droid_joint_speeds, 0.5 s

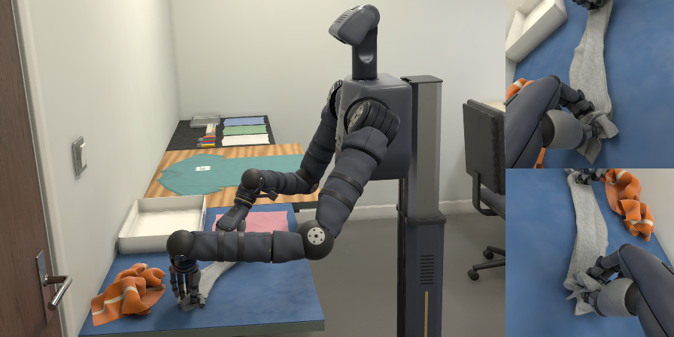R joints 21 18 -48 109 23 -72 10, 446 11 29, 0 1 -100, 72 70 1, 2, tips 15 49 122, 21 66 125, 4 67 125, -12 61 121, -28 63 109. L joints 33 30 -16 66 72 -89 -82, 550 283 18, 0 -2 -100, -11 99 -2, 3, tips 15 -44 124, 21 -62 126, 4 -60 126, -13 -54 121, -28 -56 109. Torso joints 732. Base. Camera 372 1731 748, 0 -97 -26, -100 1 -6

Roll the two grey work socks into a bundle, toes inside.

[0.38, -0.17, -0.05, -0.13, 0.33, -0.05, -0.20, 1.00, 0.000, 0.000, 0.000, 0.000, 0.000, 0.000, 0.000, 0.000, 0.000, 0.000, 0.000, 0.000, 0.000, 0.000, 0.000, 0.00, 0.00, 0.00, 0.00, 0.00, 0.00, 0.00, 1.00, 0.000, 0.000, 0.000, 0.000, 0.000, 0.000, 0.000, 0.000, 0.000, 0.000, 0.000, 0.000, 0.000, 0.000, 0.000, 0.001, 0.000, 0.000, 0.000]
